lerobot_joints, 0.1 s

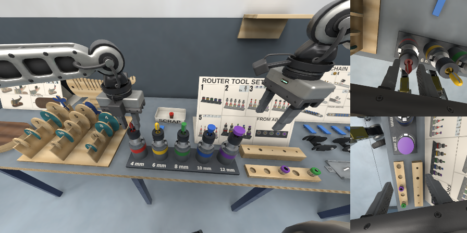R joints 146 80 -123 126 -70 102 142, 308 -328 245, 0 0 -100, 99 -13 0, 62. L joints 105 27 -97 101 -78 87 -123, 420 69 183, 0 0 -100, -28 -96 0, 32. Torso joints 432. Base. Camera 122 -18 463, 73 -16 -66, -21 -98 0
{"right_j1.pos": 145.7, "right_j2.pos": 80.4, "right_j3.pos": -123.5, "right_j4.pos": 125.8, "right_j5.pos": -70.4, "right_j6.pos": 102.4, "right_j7.pos": 142.5, "right_grip.pos": 57, "left_j1.pos": 104.5, "left_j2.pos": 26.7, "left_j3.pos": -97.1, "left_j4.pos": 100.9, "left_j5.pos": -77.6, "left_j6.pos": 87.2, "left_j7.pos": -123.0, "left_grip.pos": 29, "t1.pos": 431.9, "forward.pos": 0.0, "left.pos": 0.0, "turn_left.pos": 0.0}

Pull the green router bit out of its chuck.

{"right_j1.pos": 145.7, "right_j2.pos": 80.4, "right_j3.pos": -123.5, "right_j4.pos": 125.8, "right_j5.pos": -70.4, "right_j6.pos": 102.5, "right_j7.pos": 142.5, "right_grip.pos": 57, "left_j1.pos": 104.5, "left_j2.pos": 26.7, "left_j3.pos": -97.0, "left_j4.pos": 100.9, "left_j5.pos": -77.6, "left_j6.pos": 87.1, "left_j7.pos": -123.0, "left_grip.pos": 29, "t1.pos": 431.9, "forward.pos": -0.2, "left.pos": 0.0, "turn_left.pos": 0.0}
